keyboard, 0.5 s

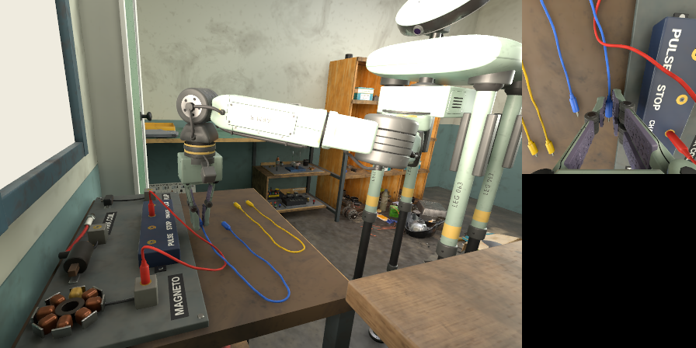R -123 267 555, -1 100 3, -91 0 -42, 10. Base. Camera 310, 1 27 96, 100 -5 0

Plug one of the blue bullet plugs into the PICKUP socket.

> a41 r41 w58 k23 e16 l6 x10
